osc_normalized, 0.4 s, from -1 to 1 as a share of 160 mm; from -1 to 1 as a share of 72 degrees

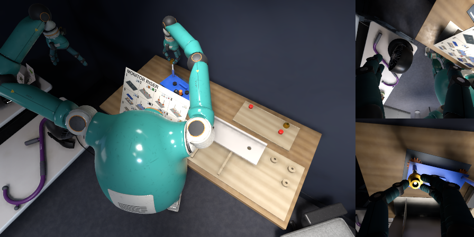R 605 -32 1030, -1 -1 -100, -35 -94 1, 22, tips 0 -20 145, 12 19 146, -12 18 146. L 331 410 1216, -1 -1 -100, 0 -100 1, 126, tips 0 75 145, 12 -74 147, -12 -74 147. Base. Camera -335 -225 1876, 53 10 -84, 14 -99 -3

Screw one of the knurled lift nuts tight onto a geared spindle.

[-0.009, -0.004, 0.009, 0.000, -0.002, 0.661, 0.88, 0.000, 0.000, 0.000, 0.000, 0.000, 0.000, 0.000, 0.000, 0.000, 0.000, 0.000, 0.000, 0.000, 0.000, 0.000, -1.00, 0.000, 0.000, 0.000, 0.000, 0.000, 0.000, 0.000, 0.000, 0.000, 0.000, 0.000, 0.000]
